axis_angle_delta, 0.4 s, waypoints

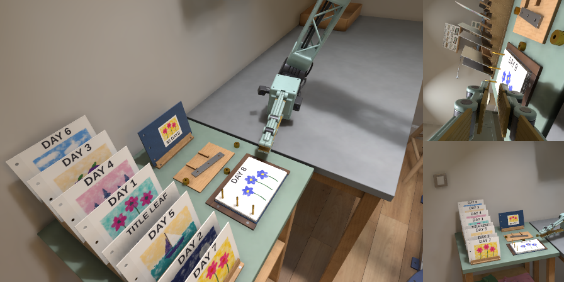R 793 -16 65, -2 99 -17, 8 -17 -98, 16. Base. Camera 664 544 574, 36 -66 -66, -90 -42 -7

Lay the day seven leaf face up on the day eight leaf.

position: -1.5 7.9 2.5; rotation: -0.09 -0.99 0.09 27.6; gripper: 1.3
base: 0.0 0.0 0.0
